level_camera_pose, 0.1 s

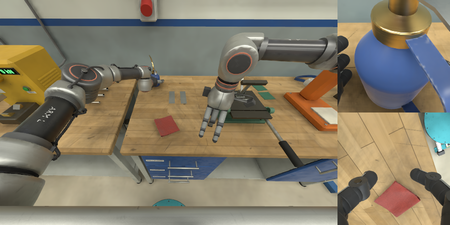R 171 350 286, 1 100 0, -37 0 -93, 40, tips 0 -30 145, 23 103 129, 0 28 147, -23 98 133. L -108 482 772, 14 42 90, 99 0 -15, 107, tips 0 62 146, 23 -61 147, 0 -62 147, -23 -62 147. Base. Head 0 48. Camera 522, 0 74 67, 100 0 0
R543587322501600500463500407040t500500500i500500500m500500500r500500500 L473621443514542590599500485107t500500500i500500500m500500500r500500500 B500500500 E500500

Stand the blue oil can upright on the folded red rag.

R543587322501600500463500407041r500504497 L473621443514542590599500485112t500504499i500497500m500499499r500498500
